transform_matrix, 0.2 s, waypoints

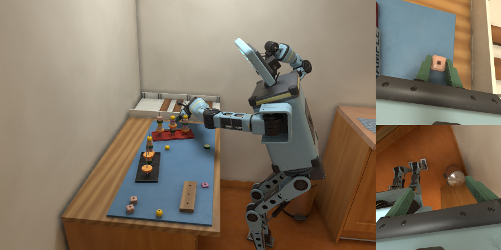R 157 -396 1195, 0 0 -100, 1 -100 0, 110. L 699 -50 911, 69 13 -71, 20 -98 2, 28. Base. Camera 29 1569 1761, 30 -84 -45, -94 -34 2
right matrix: 1.000 0.006 0.002 0.157 0.006 -1.000 -0.001 -0.396 0.002 0.001 -1.000 1.195; gripper: 0.110
left matrix: 0.692 0.199 0.694 0.699 0.155 -0.980 0.126 -0.050 0.705 0.021 -0.709 0.911; gripper: 0.028
base: 0.000 0.000 0.000

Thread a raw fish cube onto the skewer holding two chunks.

left matrix: 0.692 0.199 0.694 0.697 0.155 -0.980 0.126 -0.048 0.705 0.021 -0.709 0.932; gripper: 0.025
